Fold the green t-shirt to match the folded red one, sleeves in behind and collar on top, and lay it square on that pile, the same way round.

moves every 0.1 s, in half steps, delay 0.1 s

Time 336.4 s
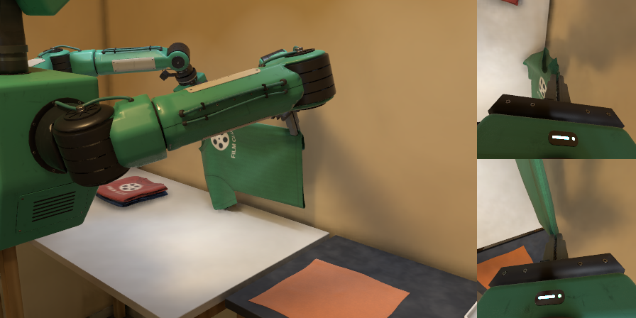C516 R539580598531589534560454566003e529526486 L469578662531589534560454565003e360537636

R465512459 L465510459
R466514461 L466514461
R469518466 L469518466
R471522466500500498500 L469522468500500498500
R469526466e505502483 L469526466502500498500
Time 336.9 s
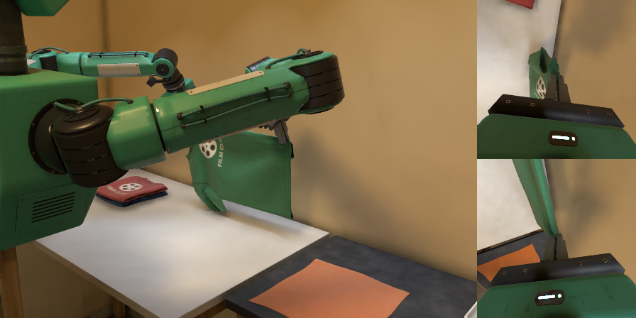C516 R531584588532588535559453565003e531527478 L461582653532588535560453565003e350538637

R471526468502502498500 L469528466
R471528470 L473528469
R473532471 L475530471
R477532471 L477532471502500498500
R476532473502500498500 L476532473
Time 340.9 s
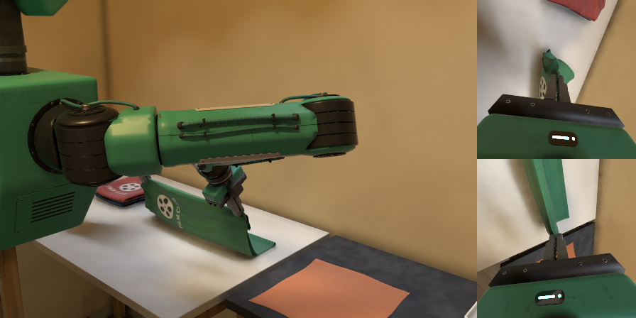C516 R499624554535585539557448563003e536544465 L429621619535585539557447563003e327556636

R471538468e501526506 L471538466502500498500e494516499
R473538471 L473536469
R475538471 L473538469
R475540471 L473538471
R475538471502500498500 L474538473
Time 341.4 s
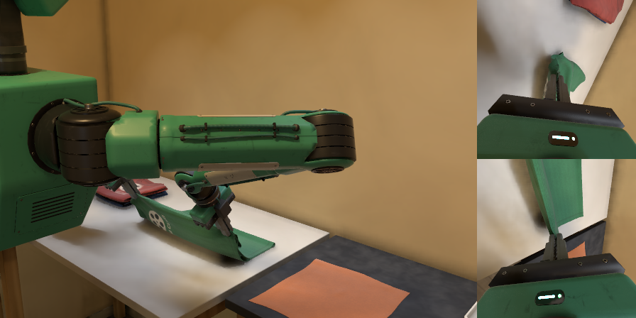C516 R492634546536585539557447563003e537551466 L422632610536584540557446562003e325561635

R477538471 L474536473
R476536473 L474536473502502498500
R478534476e496526509 L476534473
R480532476 L478532476
R482528476 L480528478
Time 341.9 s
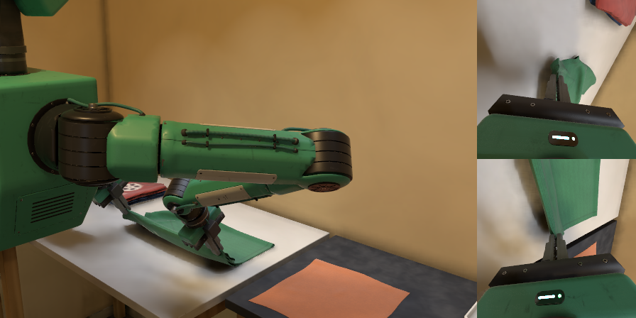C516 R486644540536584540557446562003e536560467 L416642604537584540557446562003e323568634

R481526478 L481524478
R481522478 L481522478
R481520480500500498500 L483520481
R483516481 L483516481
R485514483 L485514483
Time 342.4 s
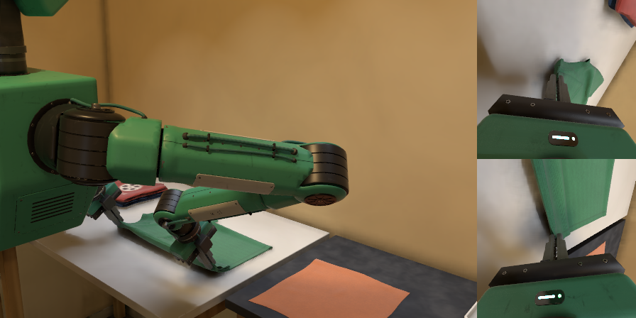C516 R482650534537584540556446562003e535567468 L411648599537584540557446562003e322573633

R488512486 L486512485
R488512486 L488510486e504504499
R490508488 L490508488
R494506491
hold
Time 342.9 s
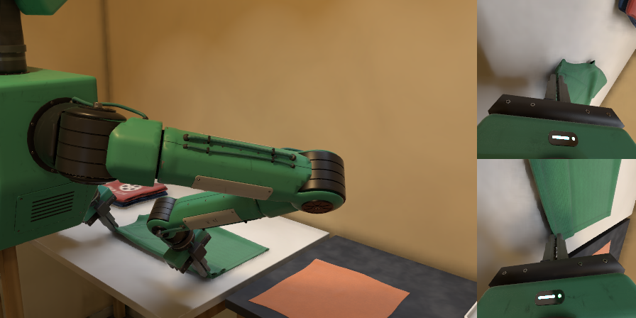C516 R479653531537584540556446562003e534571468 L408651596537584540557446562003e322575632

L498498498
hold
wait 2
R500498500500500500519 L500498498500500500519
hold
hold
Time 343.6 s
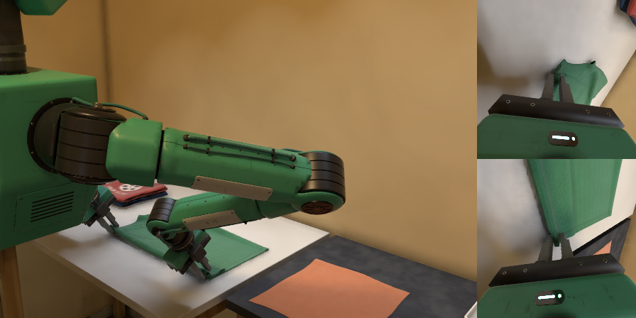C516 R479653531537584540556446562022e534571468 L408651596537584540557446562021e322575632

R498498498
R495492495497500504500 L497492495498500502500
R492482490492500509500 L492482490493500507500
R488474486488500512504 L488472488488500512504
R487470483483500513500e508460499 L486470485483500515500
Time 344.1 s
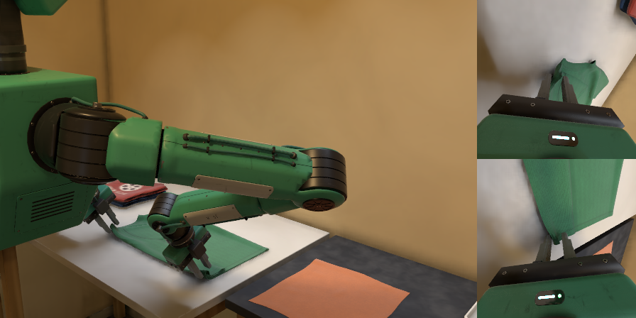C516 R478651530533587537559450564024e535569468 L407649595534586537559450564024e321574632

R490466488481500517504e506452499 L490468488481498517504
R495462495480500519500e508448491 L495462493480498519500
R496468497485500516500e505456493 L498466498485500516500
R498482498e503478496 L500482498
R498494498498500502500 L500494498498500502500
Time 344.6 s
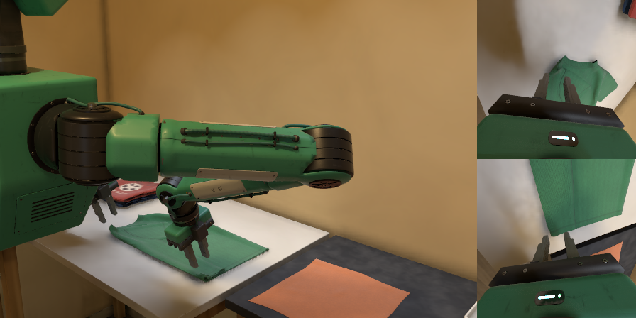C516 R476643528521595523564469570030e536558466 L405641593521595523564468570030e322566634

hold
L500498498500500500500
hold
R502494500500502502500 L502494500500500502500
R507484505497504504500 L508484503497500504500
R510476512497506506500 L515476509495500503500
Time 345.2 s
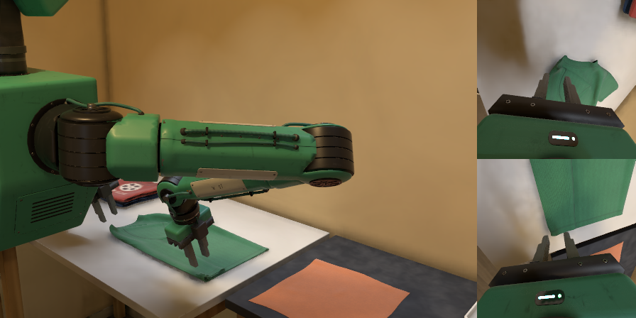C516 R476643528520595523565469570030e536557466 L406641593520595523564469570030e322565634

R512472514497508508500 L518472511493500505500
R513472517494510509503 L522472512493500507503
R515470519494512509500 L526468513493500507500
R519472520494514509500 L529470517493500507504
R520472522494514509500 L533472520493500507500e529476507
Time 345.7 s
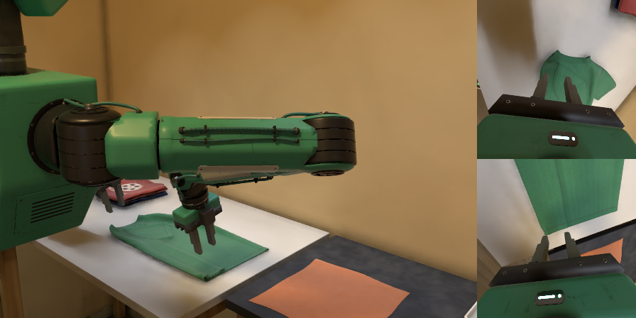C516 R480636533516597517572477566033e537552465 L411634596516597517566477572033e326561635

R522476526496516509500 L537476521493500507500e533476508
R523482529496518509500 L542480524493500507500
R527488531494518509500 L548488529493500507503
R531494534494520509500 L553496534493500507500
R534498539494522509503 L558502537493500507500
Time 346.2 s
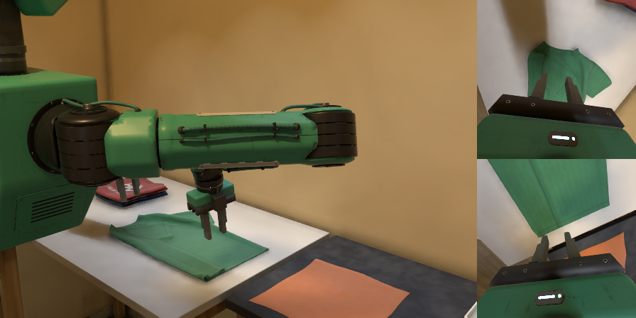C516 R486631540509599510583487555033e537549465 L422628603509599510567486573037e334556637

R539502543494526509500e495502526 L568502541493500507500
R541504546494526509500e494498532 L574504544493500507500
R540506548495528507500e496506532 L577506548493500505500
R540506548495528505500e496512534 L577506548495500505503
R539510543495528505500e494514533 L573508545497498504500
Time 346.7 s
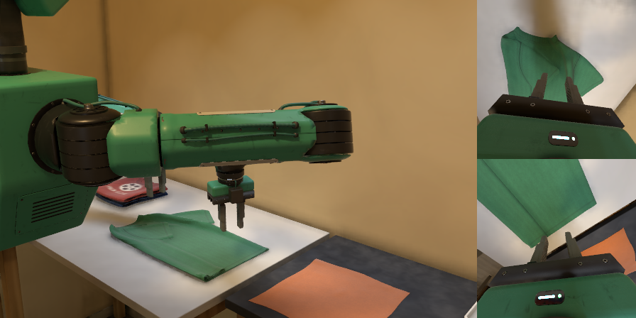C516 R496632552503600503594496535036e536549471 L440630614503600503568496573037e350557637

R535510541497524504500e494510532 L568510541497500504500
R530508536500522502500 L556510536
R525510531500518500500 L547512531
R522516526500518500500 L542516528
R520520526500516500500 L537520523
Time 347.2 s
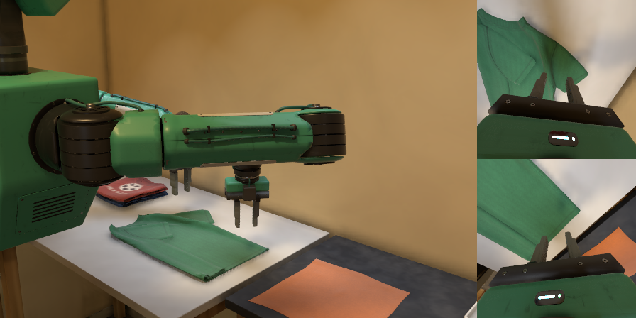C516 R505635562500600500599500514036e534551478 L456633624499600500568501573040e365559635

R518524524502514500500 L535524520
R517524521502512498500 L531526520e537512488
R513524517500510498500 L525526517
R512524514500510500500 L520526514
R510524512500508500500 L516526511
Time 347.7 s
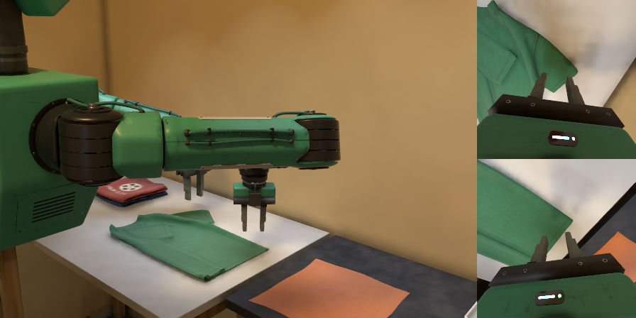C516 R510642568500600500600500502036e533556483 L466639630500600500568500573040e374562633

R508522512500506500500 L514522511
R505520509500506500500 L513520508
R503514507 L507516505
hold
hold
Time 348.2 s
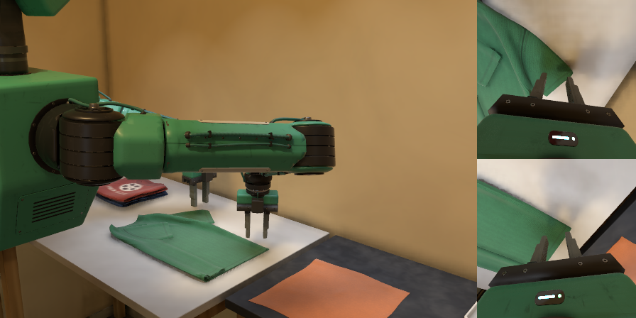C516 R512648571500600500600500496036e532559486 L469646633500600500568500573040e379566631

hold
R498498498
hold
L500498500
hold
hold
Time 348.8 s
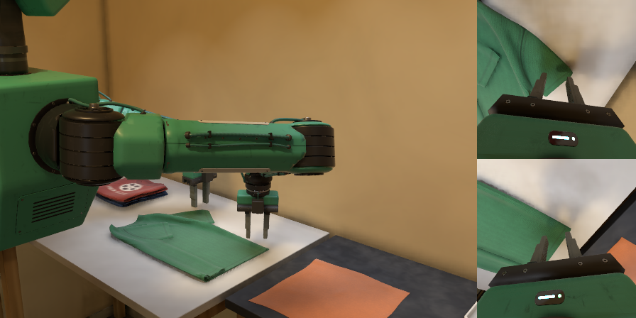C516 R512648571500600500600500496036e532559486 L470646633500600500568500573040e379566631

hold
R498502498 L498502500
R498506498 L498506500
R500514498 L498512498
R500520500 L498518498
R498524500 L498522498
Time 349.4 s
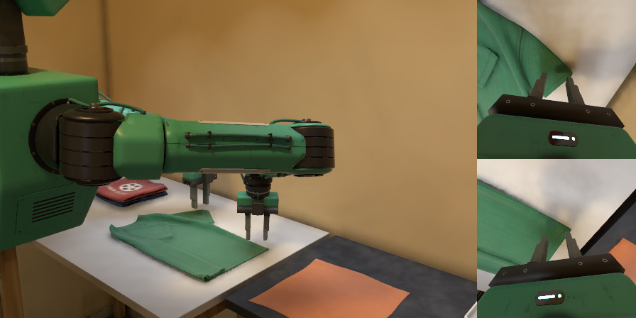C516 R512650571500600500600500496036e531560486 L470647633500600500568500574040e379567630

R498524500 L498524498
R500522498 L498524498
R500520498 L498522500
R498516498 L500514500
R498510500 L498510498
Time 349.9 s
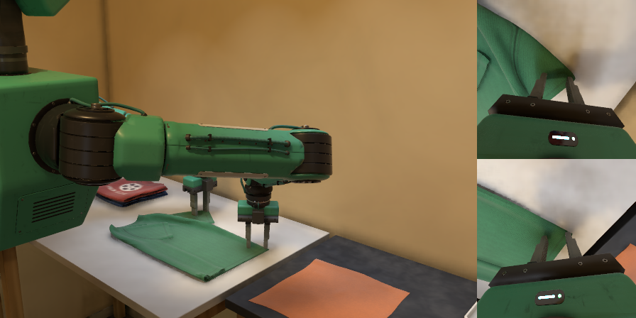C516 R513656571500600500600500496036e531564487 L470654633500600500568500574040e380571629

R498504500
L498502498
hold
hold
R496504497500502500494 L498502498500500500493
R496504499500502500490 L496502497500500500490
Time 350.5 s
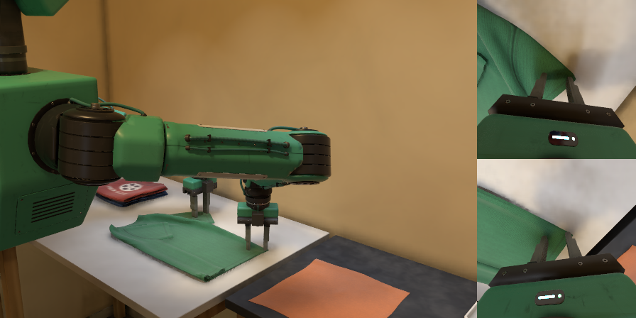C516 R513657571500600500600500496036e530564487 L470655633500600500568500574040e380572629

R494504499 L497502495
R494504499502500500495 L497502495500500500493
R494504499
R494504497500500500495 L496502497500500500495
R492504497 L494502497
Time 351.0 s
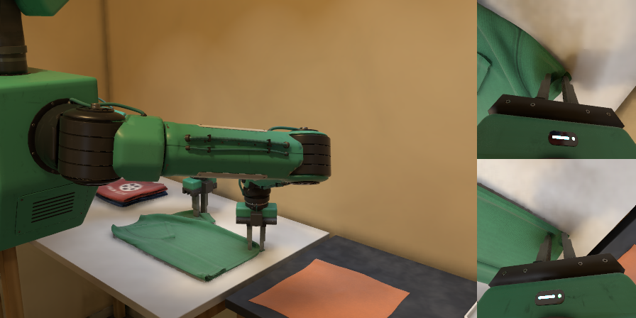C516 R512657571500600500600500496022e530564487 L470655632500600501568499574023e380572629

R492504499500500502496 L494502497500500500495e506498499
R492504499 L495502495
R494504497500500500496 L497502495498500502496
R492504497 L496502497
R492504499500500500497 L496502497500500500497
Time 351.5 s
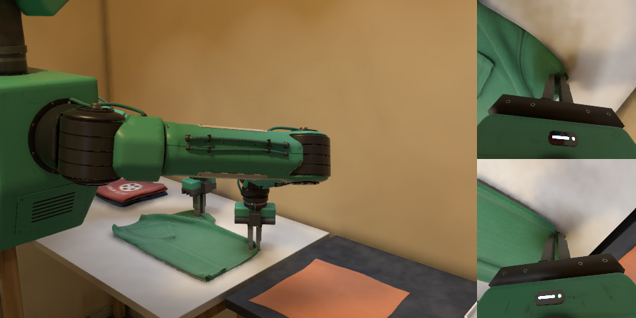C516 R511657571500600500600500496008e530564487 L469655632500600500568500573010e380571629

hold
R494504497 L494502497500500500495
R492504497
L494502497
hold
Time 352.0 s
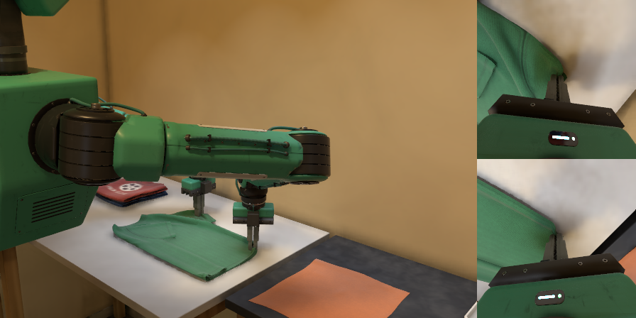C516 R510657571501600500600500496003e530564488 L469655631500600500568500573002e379571630

R496504497
hold
hold
R496498497504494503500 L498492498502498500500
R496492497509490506500 L496482497502498498500
R498490498513488508500 L496474497503500496500
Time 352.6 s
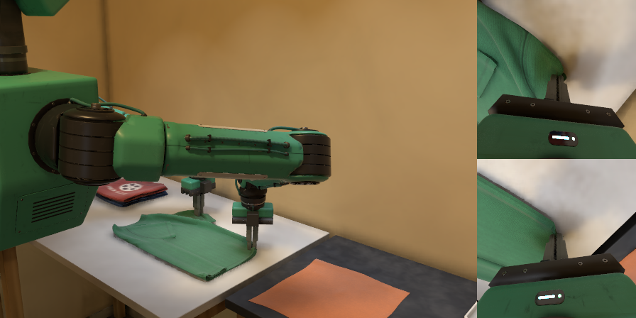C516 R509657571499600502600501498003e530564487 L469654631500600501567499574002e379571630

R498488498513486508500 L496472497505500495500
R499488496515484507500e509496473 L497472493505500495500
R497488495517482507500e509496471 L493472493505500495500
R497488495517482507500e508504469 L491470492505500495500
R497488495517482507500 L492468490505500495500
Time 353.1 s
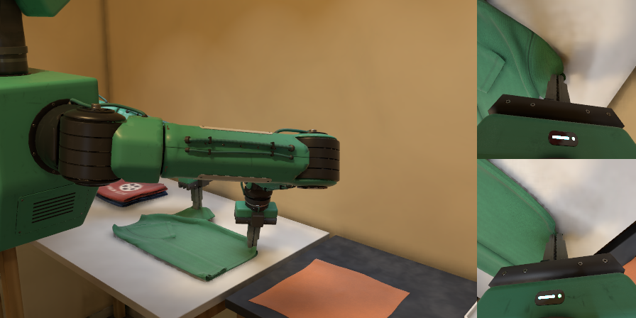C516 R509654571491599514599507513003e533564479 L467647630504600505567494574002e375567632

R495488493517482505500 L490468488505500495500
R495488493520480503500 L484468485507500495500
R491488492520478502500 L483468481507500495500
R494488491518478501500 L480468478507500493500
R492488490518478499500 L478470476505500493500e476480508
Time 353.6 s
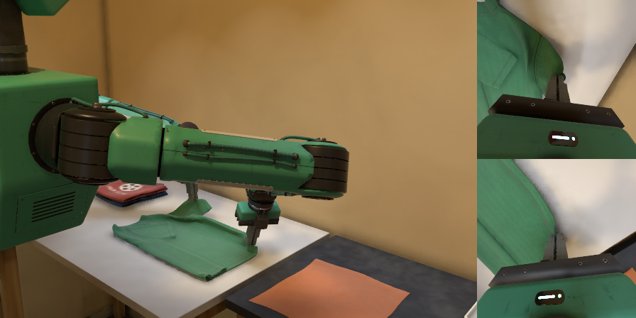C516 R508652569484595528595507532003e535565469 L464639627509599510567486573002e370563634

R490488490519478497500 L476472475505500493500
R488490488517478495500 L473474471507500493500
R488490488516478493500 L469476466507500493500
R488492488512478490500 L467480466507500493500
R488492486513478486500 L467482466507500493500
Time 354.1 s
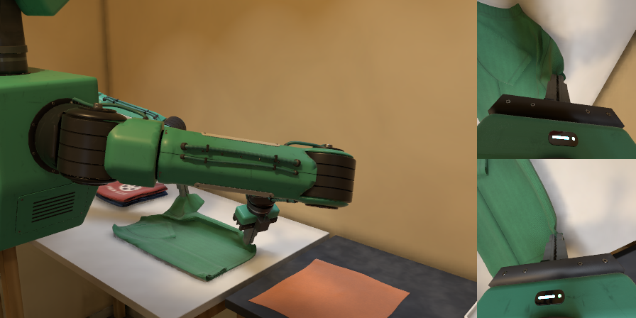C516 R505649567481590538586497550003e536566461 L458633619516597517566477572002e362558636

R488494486511478484500 L466488463507500493500
R486494485509478485500 L464490461507500493500
R486496487509478485500 L464496461507500493500
R486498485509478483500 L464500461509500494500e486502501
R484500485509476483500 L464504461509500494500e487500502
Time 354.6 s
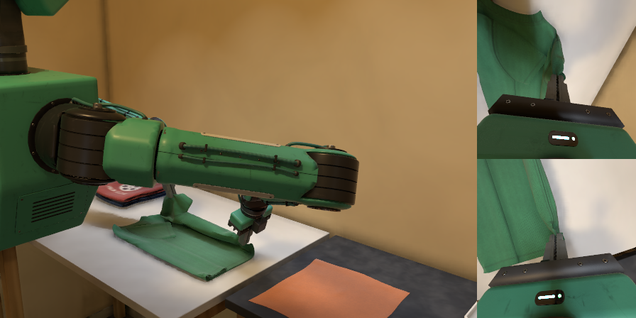C516 R502648563485589543573481566003e536566456 L449630610522595523564468570002e355558637

R486500485509478483500 L464506461507500493500
R488500488509478483500 L466510463507500493500
R488500490509480483500 L467516466507500493500
R490502490507480483500 L471518468507500493500
R490504490507480483500 L473520471507500493500
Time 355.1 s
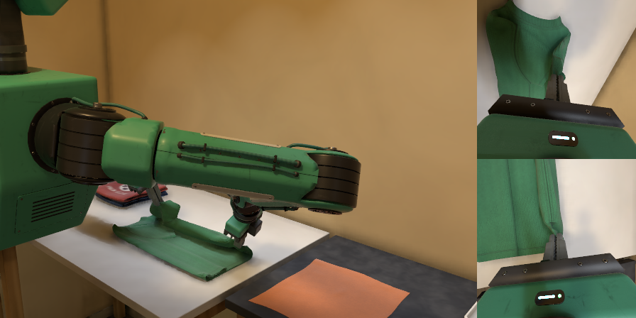C516 R499649560489587548555465576003e536566453 L440633601528591530561459567002e352560637

R490506490507480483500e500500498 L474522473507500495500
R490506490507482485500e500500500 L476524475507500495500
R491504492507482485500e500500500 L480524478507500493500
R493506495507482485500 L483526481507500493500
R495504495505484485500 L487524483507500495500
